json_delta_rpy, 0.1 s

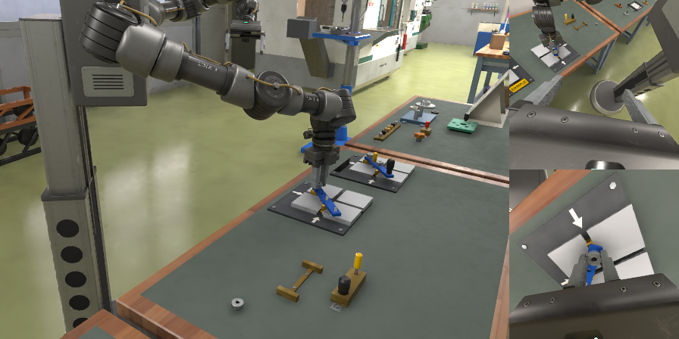R 629 -113 63, 0 -1 -100, 87 49 -1, 25. L 448 276 409, -15 -76 -63, -98 19 1, 110. Base. Camera 202 -1234 610, 18 90 -40, 98 -18 4

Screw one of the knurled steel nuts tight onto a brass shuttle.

{"right": {"position": {"x": 0.5, "y": -0.1, "z": 0.0}, "rotation": {"roll": 0.1, "pitch": -0.2, "yaw": 5.5}, "grip": 0.19}}
